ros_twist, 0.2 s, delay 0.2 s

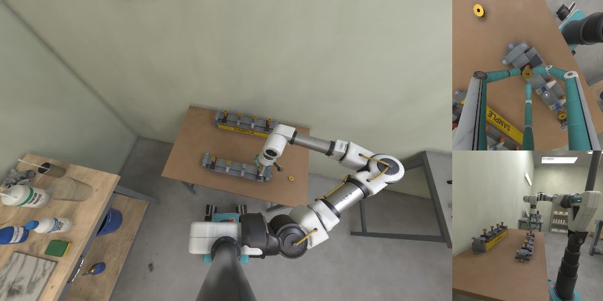R 358 -201 125, 0 0 -100, -18 98 0, 35, tips 0 -25 199, 22 9 198, -20 14 199. Base. Camera 56 -8 1031, 41 1 -91, 2 -100 0

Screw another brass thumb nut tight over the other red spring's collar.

twist: {linear: {x: 0.002, y: -0.001, z: -0.015}, angular: {x: 0.00, y: 0.00, z: 0.00}}
gripper: {position: 0.038}
thumb: {thumb_x: 0.000, thumb_y: 0.000, thumb_z: 0.000}
index: {index_x: 0.000, index_y: 0.000, index_z: 0.000}
middle: {middle_x: 0.000, middle_y: 0.000, middle_z: 0.000}
cmd_vel: {linear: {x: 0.000, y: 0.000}, angular: {z: 0.00}}
